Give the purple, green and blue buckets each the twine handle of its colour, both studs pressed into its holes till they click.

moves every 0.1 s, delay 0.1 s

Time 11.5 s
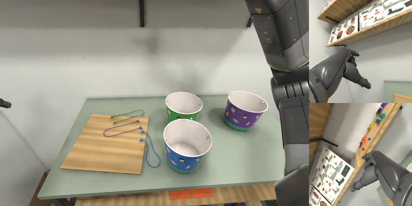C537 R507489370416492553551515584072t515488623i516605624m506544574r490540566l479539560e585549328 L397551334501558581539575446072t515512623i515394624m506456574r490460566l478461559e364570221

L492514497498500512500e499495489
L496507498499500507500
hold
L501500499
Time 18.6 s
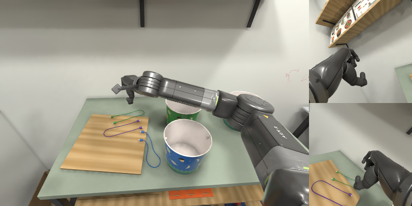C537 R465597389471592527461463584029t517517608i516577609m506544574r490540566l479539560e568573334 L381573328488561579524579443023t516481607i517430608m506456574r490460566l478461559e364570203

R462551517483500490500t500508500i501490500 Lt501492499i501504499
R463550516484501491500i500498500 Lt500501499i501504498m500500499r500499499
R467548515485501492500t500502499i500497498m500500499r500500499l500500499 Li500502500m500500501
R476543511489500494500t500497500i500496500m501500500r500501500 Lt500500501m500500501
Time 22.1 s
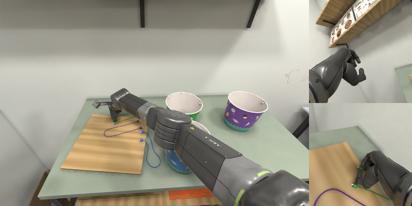C537 R443643403489599495456500590008t517530606i518564607m506544574r490540566l478539560e511581326 L382573328488561579524579443009t518470606i518436607m506457574r490460566l478461560e364570204

R502502499t500499501
hold
Rt500499502 L501499500
hold
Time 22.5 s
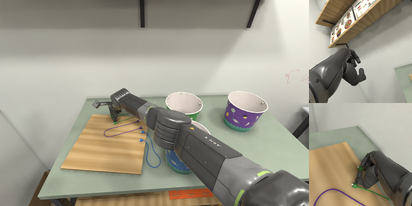C537 R443643403489599495456500590008t517530606i518564607m506544574r490540566l478539560e511581326 L382573328488561579525579443009t518470606i518436607m506457574r490460566l478461560e364570204

Rt500504501i500496501
hold
Rt500504500i500495500
R502502499t500503500i500495500
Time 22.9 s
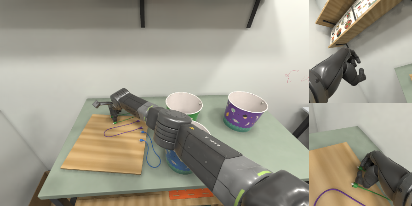C537 R443643403489599495456500590005t517532606i518561608m506543574r490540566l478539560e511581327 L382573329488561579524579443009t518470606i518436607m506457574r490460566l478461560e364570204

Ri501495500
R502501499t500501500i500498500
Rt501503498i501496498m500500499r500500499l501500499
Rt501510494i502490494m500500497r500500497l501500497
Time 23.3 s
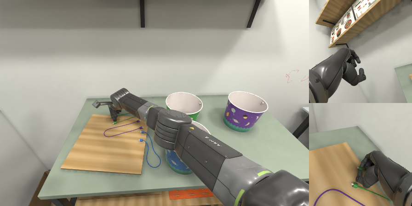C537 R443643402489599495456500590001t518534606i519558608m506543574r490540566l478539560e512581326 L382573328488561579525579443009t518470606i518436607m506457574r490460566l478461560e364570204

R502499499t502515491i503485490
R502496499m500500497r500500497l501500497
R502491499t502516492i503485492m500500497r500500497l501500497
R501487499m500500497
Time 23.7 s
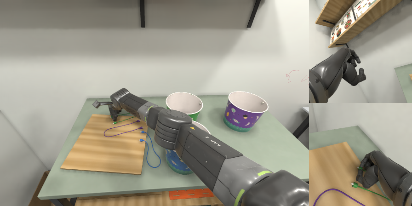C537 R443643402489599495456500590000t518536605i519556606m506543571r490540563l479539557e512581326 L382573328488561579525578443009t518470606i518436607m506457574r490460566l478461560e365570203

R502485499t502515492i503485491m500500497r500500497l500500498
R501488499m500500497r500500497l500500498
R501491499
Rm500500497r500501497l500501498
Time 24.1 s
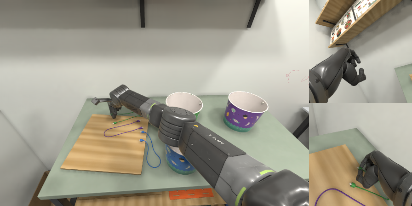C537 R443638402489599495456500590000t518536605i519556607m506544567r490540560l479539554e515580328 L382573328488561579524579443009t518470606i518436607m506457574r490460566l478461560e364570203

hold
hold
Rm500501498r500501499l500501499
hold
Re501494502
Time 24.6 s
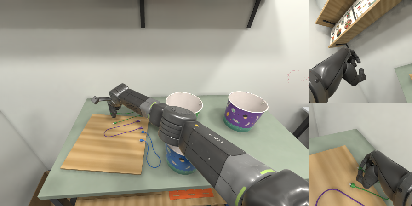C537 R443637402489599495456500590000t518536605i519556607m506544564r490541557l479540552e515579328 L382573328488561579525579443009t518470606i518436607m506457574r490460566l478461560e364570203

Rr499501499l500501499e501490504
Re500488503
Re499489502
hold
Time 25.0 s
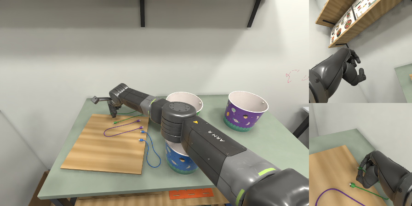C538 R443637402490599495456500590000t518536605i519556607m506545563r490542556l478542551e516576329 L382573328488561579525578443009t518470606i518436607m506457574r490460566l478461560e364570203

R501498499e498490500
Re496488500
Re496487500
Re496491500
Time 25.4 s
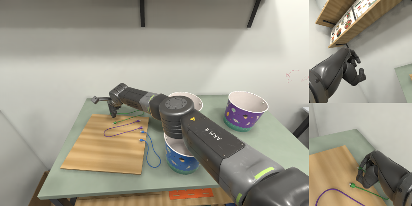C537 R443637402489599495456500590000t518536605i519556607m506545563r490542556l478542551e515572330 L382573328488561579524579443009t518470606i518436607m506457574r490460566l478461560e364570203

Re496491499
Re495491498
hold
Re496495498
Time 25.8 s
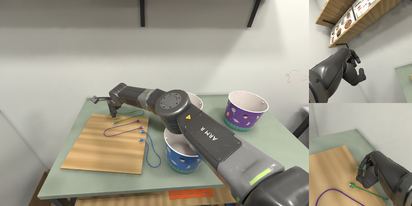C538 R443637402489599494456500590000t518536605i519556607m506545563r490542556l478542551e514568330 L382573328488561579525579443009t518470606i518436607m506457574r490460566l478461560e364570203

hold
hold
hold
R502499493500496500500
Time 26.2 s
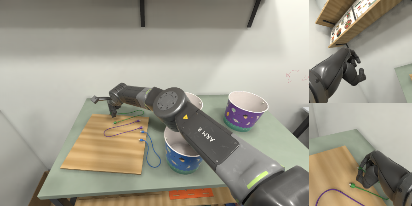C538 R443637402489599494456500590000t518536605i519556607m506545563r490542556l478542551e513567330 L382573328488561579525579443009t518470606i518436607m506457574r490460566l478461560e365570203

R503499486500490500500
R504498474500481500500
R504498464500474501500
R504498455500468501500
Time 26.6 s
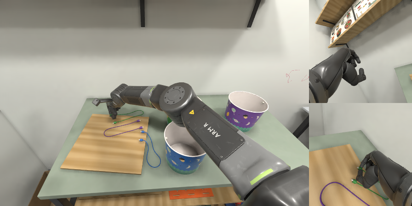C538 R444637397491599493445501584000t518536605i519556607m506545563r490542556l478542551e519563333 L382573328488561579525579443009t518470606i518436607m506457574r490460566l478461560e365570203

R504498452500466501500
R504498451500465500500
R504499450499464500500
R504498450499464500500
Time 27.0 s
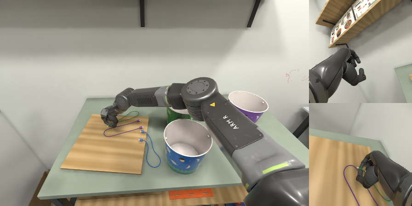C538 R445637379494599490414500552000t518536605i519556607m506545563r490542556l478542551e533563337 L382573328488561579524579443009t518470606i518436607m506457574r490460566l478461560e364570203

R505499449499464500500
R505499448499463500500
R504500447499462500500e501512498
R504500451499465501500e497509498
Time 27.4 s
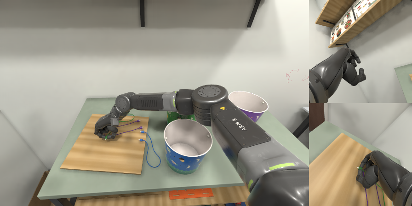C537 R446637359500599488400501505000t518536605i519556607m506545563r490542556l478542551e539568337 L382573328488561579525579443009t518470606i518436607m506457574r490460566l478461560e364570203

R503502458499471501500
R503507469499479500500
R502510482499487499500t501510495i502489493r500501500
R502511492t501503499i501496498
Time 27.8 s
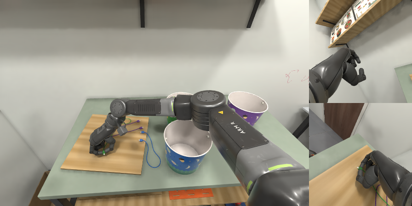C537 R447639343504599489406500465000t518536605i519556607m506545563r490542556l478542551e538572336 L382573328488561579525579443009t518470606i518436607m506457574r490460566l478461560e364570204

R501509497500498500500t500499500i499500500r500499500
R501506499t501499500i496501500r500499500
R501501500t500498500i498502500
Ri499502499
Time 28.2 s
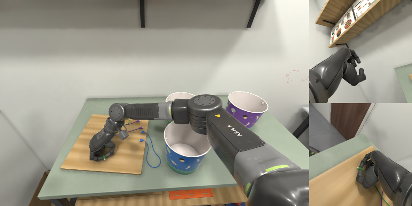C537 R447643341505599489408500460001t518534606i519557608m506545563r490542556l478542551e537575336 L382573328488561579525578443009t518470606i518436607m506457574r490460566l478461560e364570204

Rt500495500i499506499m500500502r500500501l500499501
Rt500495501i499506500m500499506r500499504l501497503
Rt500497500r500499507l500499504
Rt500500501m500500506r500499506l501499503
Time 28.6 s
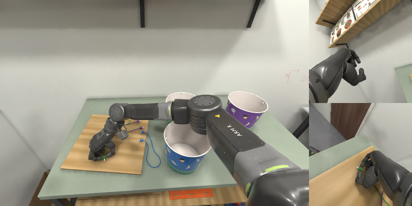C537 R447643341505599489408500460009t517530606i518563607m506544565r490541557l478541552e537575336 L382573328488561579525579443009t518470606i518436607m506457574r490460566l478461560e364570204

Rt500501500m500500506l501500505 L504501500499502500500
Rr500500502 L510505501497506501500
R501495500r500500502l500500504 L518513504493512504500
R501489500500501500500m500500501r500500502 L529522507488518506500
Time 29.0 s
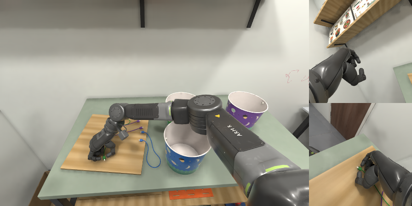C537 R447643341505599489408500460009t517530607i518565608m507543573r490540563l479539557e537575336 L383574329490562578522578441009t518470606i518436607m506457574r490460566l478461560e364570204

R502485504500505500500r500500502 L537529509485523507500
R503485511500510500500 L542532510484527508500
R503488518500516501500e511488503 L540530510484527508500
R503491522500520501500e511488503 L536526509486524508500
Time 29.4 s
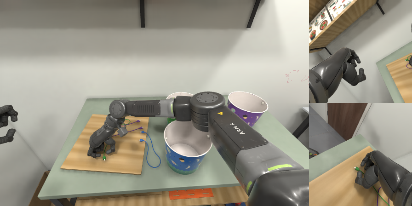C537 R448638343505599489406501466009t517530607i518565608m507543574r490540566l478540559e539572337 L397586332505575566496566425009t518470606i518436607m506457574r490460566l478461560e364567209

R504495524500522500500e509489503 L532523507488520507500e501468530
R503496524500522500500e507489502 L530523506488519506500e503471533
R503496524500523500500 L529522506488519506500e505483535
R503496524500523500500 L529523506488519506500
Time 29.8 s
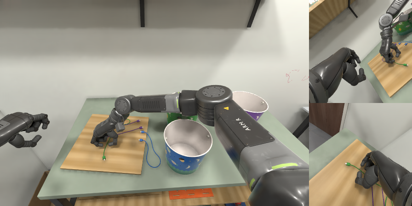C538 R448636352501599488400500494009t517530607i518565608m507543574r490540566l478540559e542567337 L410596334514587548466550420009t518470606i518436607m506457574r490460566l478461560e364556221

R504497526500525500500 L533525507487520506500
R505497531500529500500 L538529509485524508500
R505496536501533500500 L544533510483528509500
R504495538501535500500e488473499 L547536511482530509500
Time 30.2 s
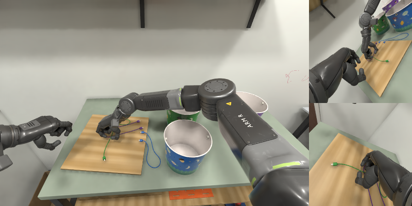C537 R449635363497599488404501529009t517530607i518565608m507543574r490540566l478540559e543562338 L422608337517595527441531426009t518470606i518436607m506457574r490460566l478461560e367558237

R504496537500535500500e481475498 L544535510483528508500
R504496537500535500500e482485497 L540535508485525508500
R504496535501534500500e482494497 L532534506488519507500
R503499530501530500500e483505498 L521533503492512505500
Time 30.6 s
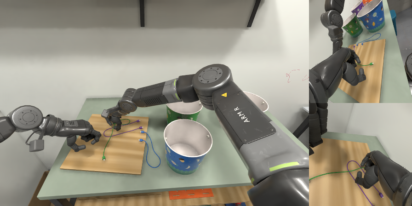C538 R450634378492599490429501570009t517530607i518565608m507543574r490540566l478540559e538553337 L439622339510599498414508450009t518470606i518436607m506457574r490460566l478461560e380564261

R502502523501524500500e486513499 L510528501496507502500
R501504513500515500500e491512499 L503519500
R501504506500507500500 L501509500
L500503499
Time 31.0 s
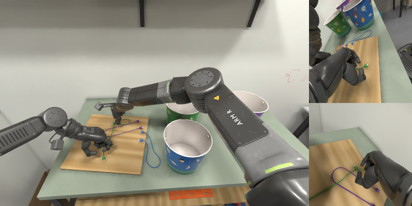C538 R451635388489599494455500589009t517530607i518565608m507543574r490540566l478540559e533555336 L445634340506599489408501461009t518470606i518436607m506457574r490460566l478461560e388570270

hold
hold
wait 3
R500500498 L500499499
L499499499
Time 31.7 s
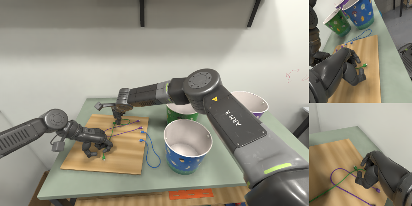C538 R451635389489599494457500590009t517530607i518565608m507543574r490540566l478540559e532556336 L444635340506599489408501461009t518470606i518436607m506457574r490460566l478461560e389570270

R500499498
hold
hold
R500499498500505500500
